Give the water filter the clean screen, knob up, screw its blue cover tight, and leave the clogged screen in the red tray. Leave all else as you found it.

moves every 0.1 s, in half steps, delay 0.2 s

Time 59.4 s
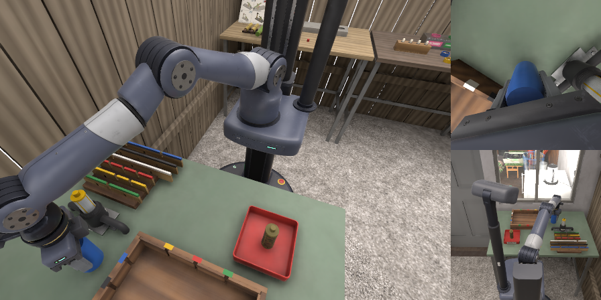C546 R420630295500600500445500583055e476545353

R500402504500502500500
R497408519500504500500
R490416536500506500500
R481438561500510500500
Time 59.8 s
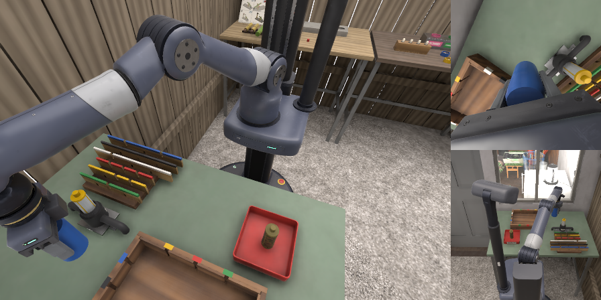C546 R420608295500600500446500584055e479537356

R476466582500512500500
R474484592500514500500
R475500589500516500500
R479518573500514500500
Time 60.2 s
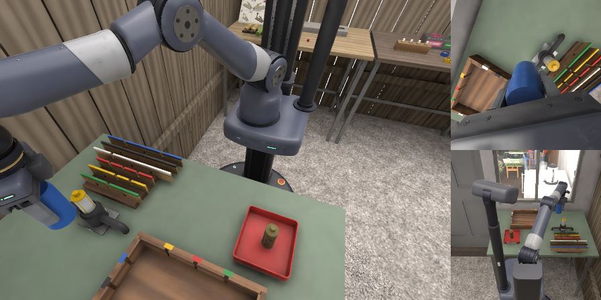C546 R416596310500600500452500588055e479525367

R487530548502508499500
R495524521502504499500
R498510507
hold
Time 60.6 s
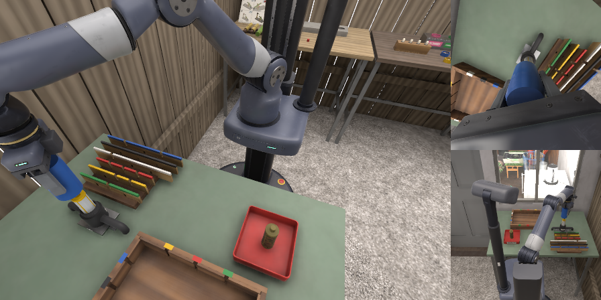C546 R412600324500600500460500592055e478522372

hold
R503528501
R503554501
R500568500
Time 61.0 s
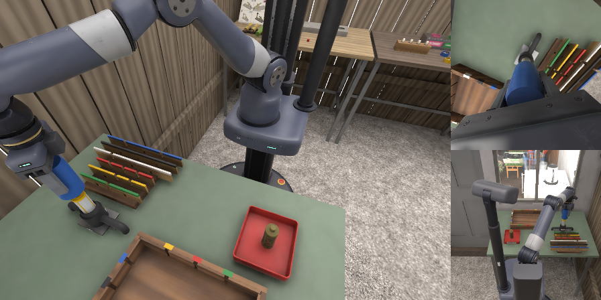C546 R412603324500600500461500592055e477523372

R500570500
R501562502
R501550502
R501536502
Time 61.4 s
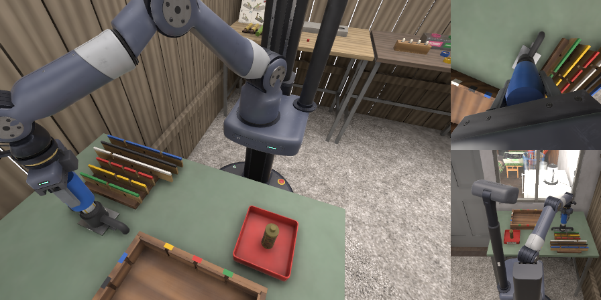C546 R412618324500600500460500592055e475527370

R503526501
R502512499
hold
hold
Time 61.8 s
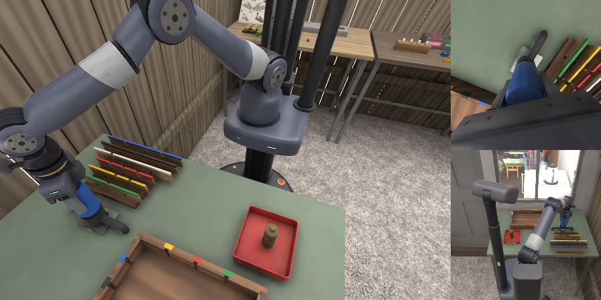C546 R412622324500600500460500592055e474529369

R500506500498550501500
R500506500498600501500
R500506500500616500500
R501506502500620500500
R501506502500620500500
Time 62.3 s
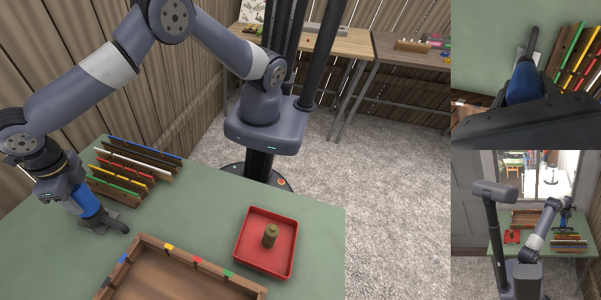C546 R412622324500600500507500600055e474529369

R501506502500620500500
R501506502500620500500
R501506502499622498500
R501506502499618498500
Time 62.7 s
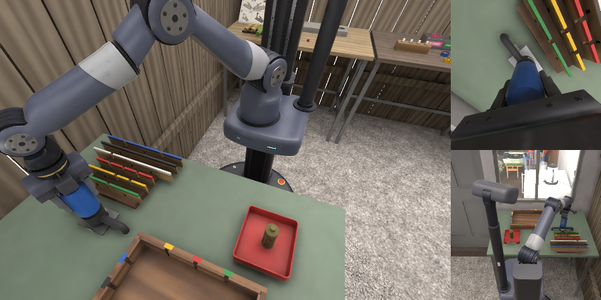C546 R412622324500600500582500557055e474529369

R501506504499620498500
R501506504499622498500
R501506504499622498500
R503506503499622498500
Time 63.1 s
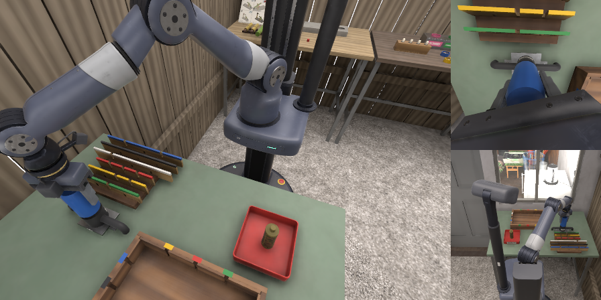C546 R412622324500600500596500473055e474529369

R503506503497620499500
R503504503497618499500
R503504501497620499500
R503504501497618499500
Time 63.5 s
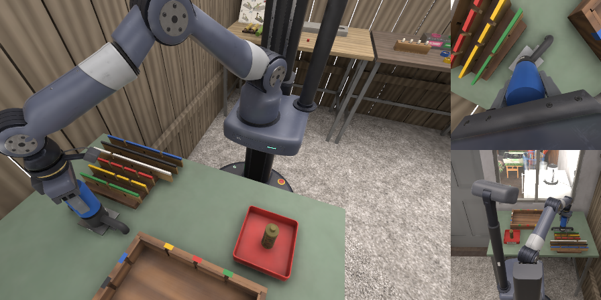C546 R412623324500600501537501407055e474529369

R503504501497622499500
R503504501497622499500
R503504501497620499500
R503504501497620499500
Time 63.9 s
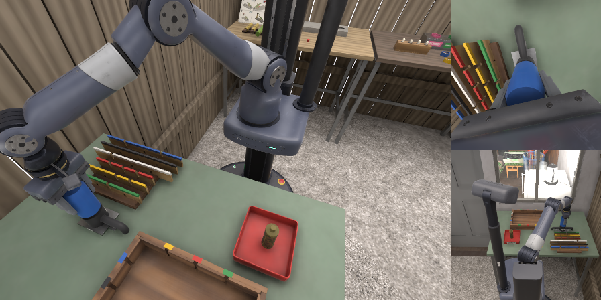C546 R412623324500600501451501413055e473529369

R502504499498620501500
R502504499498622501500
R502504499498618501500
R502504499498618501500
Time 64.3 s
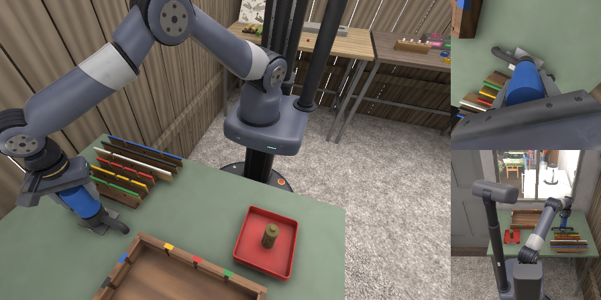C546 R412623324500600501401500484055e474529369

R502504499498610501500
R500504500498570501500
R500504500498528501500
hold
